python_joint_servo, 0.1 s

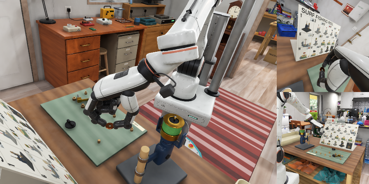R joints -2 13 98 -61 73 70, 658 -106 133, 1 0 -100, 35 -94 1, 7, tips 25 46 155, 25 85 157, 9 63 92, -14 60 83, -30 58 75. Torso joints 440. Base. Camera 1015 96 520, -79 -30 -53, -43 89 15
arm.servo_j([-0.039, 0.223, 1.709, -1.070, 1.271, 1.217])
arm.gripper.move(0.007)
arm.move_thumb(0.025, 0.046, 0.155)
arm.move_index(0.025, 0.085, 0.157)
arm.move_middle(0.009, 0.063, 0.092)
arm.move_ring(-0.014, 0.060, 0.083)
arm.move_little(-0.030, 0.058, 0.075)
torso.move(0.440)
base.move(0.000, 0.000, 0.000)

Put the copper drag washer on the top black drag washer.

arm.servo_j([-0.086, 0.181, 1.636, -1.085, 1.423, 1.112])
arm.gripper.move(0.000)
arm.move_thumb(0.025, 0.052, 0.153)
arm.move_index(0.026, 0.080, 0.155)
arm.move_middle(0.009, 0.064, 0.090)
arm.move_ring(-0.015, 0.060, 0.080)
arm.move_little(-0.030, 0.059, 0.073)
